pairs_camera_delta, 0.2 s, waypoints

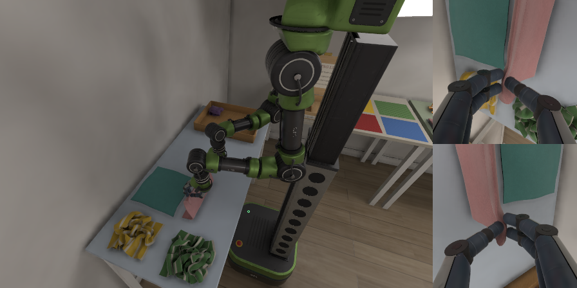R -48 111 1075, -45 54 71, -82 -57 -8, 0, tips 0 -10 145, 12 6 147, -12 7 147. L -115 226 945, -45 55 71, 82 57 8, 1, tips 0 8 146, 12 -10 148, -12 -10 147. Base. Camera 1760, 0 -75 -66

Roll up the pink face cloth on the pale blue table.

R: position x=-20 y=-56 z=-4 rotation rx=+2.8 ry=-4.7 rz=+5.4 thumb thumb_x=+0 thumb_y=+15 thumb_z=-7 index index_x=+0 index_y=-14 index_z=-7 middle middle_x=+0 middle_y=-13 middle_z=-6 | L: position x=-20 y=-55 z=-3 rotation rx=+2.8 ry=-4.7 rz=+5.4 grip=-1 thumb thumb_x=+0 thumb_y=-18 thumb_z=-9 index index_x=+0 index_y=+16 index_z=-6 middle middle_x=+0 middle_y=+13 middle_z=-5 | base forward=+0 left=+0 turn_left=+0.0
